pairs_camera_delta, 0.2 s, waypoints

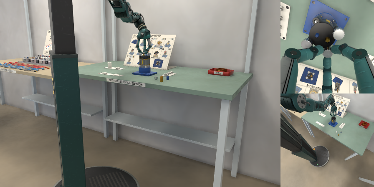R 26 -294 1693, 0 96 27, -79 -16 59, 19, tips 0 -18 151, 16 9 152, -15 9 152. Base. Camera 1166, 0 -96 -26

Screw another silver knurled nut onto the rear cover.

position x=+0 y=-2 z=+0 rotation rx=+0.2 ry=-23.8 rz=-6.0 grip=+1 thumb thumb_x=+0 thumb_y=-1 thumb_z=+0 index index_x=-1 index_y=-1 index_z=-1 middle middle_x=-1 middle_y=+1 middle_z=+0 | base forward=+0 left=+0 turn_left=+0.0
